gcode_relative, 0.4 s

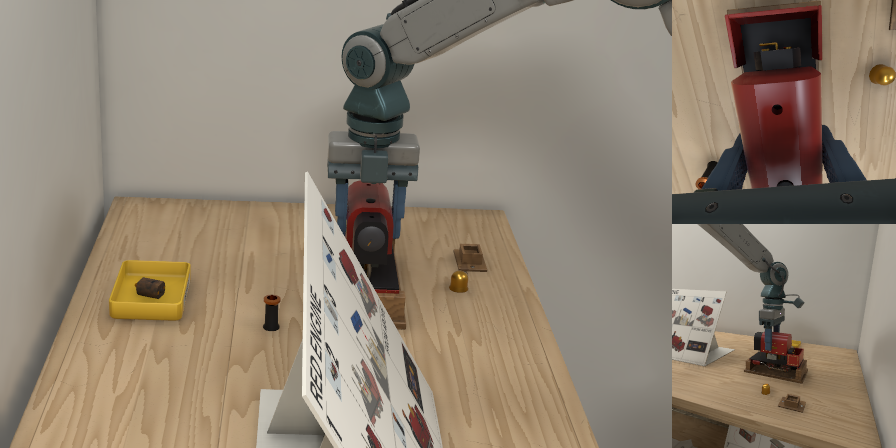R 459 -456 921, 0 0 -100, -95 33 1, 58. Camera 975 747 1499, -33 -85 -40, -94 34 5

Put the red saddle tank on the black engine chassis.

G91 G1 X-0.1 Y-0.1 Z-22.9 A0.0 B0.0 C0.0 S46.7
